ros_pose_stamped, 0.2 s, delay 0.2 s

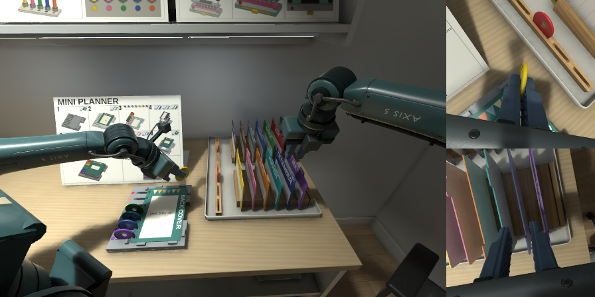R 556 65 187, 30 16 -94, 50 -87 1, 23. L 426 357 97, 55 -21 -81, -34 -94 0, 4. Base. Head 28 35. Camera 107 41 491, 72 38 -57, 47 -88 0
right_pose: {position: {x: 0.5565, y: 0.0648, z: 0.1866}, orientation: {x: -0.951, y: -0.256, z: -0.167, w: 0.042}}
right_gripper: {position: 0.0226}
left_pose: {position: {x: 0.4264, y: 0.3572, z: 0.0969}, orientation: {x: 0.936, y: -0.165, z: 0.305, w: 0.057}}
left_gripper: {position: 0.0040}
base: {forward: 0.0000, left: 0.0000, turn_left: 0.000}
head: {pan: 0.488, tilt: 0.612}

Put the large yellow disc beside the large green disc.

right_pose: {position: {x: 0.5564, y: 0.0648, z: 0.1867}, orientation: {x: -0.951, y: -0.255, z: -0.167, w: 0.041}}
left_pose: {position: {x: 0.3571, y: 0.4118, z: 0.0944}, orientation: {x: 0.880, y: -0.359, z: 0.288, w: 0.116}}
left_gripper: {position: 0.0000}
head: {pan: 0.486, tilt: 0.613}
